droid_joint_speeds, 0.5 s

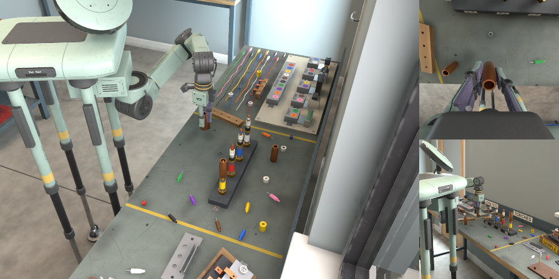R joints -54 107 56 132 54 102 117, 493 -91 995, 0 0 -100, -41 -91 0, 25. Torso joints 603. Base. Camera 444 -1230 1854, 5 76 -64, 100 -6 0

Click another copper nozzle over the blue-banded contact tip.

[0.42, 0.26, 0.14, -0.71, 0.03, 0.15, 0.19, 0.86, -0.001, 0.000, 0.000, 0.000]
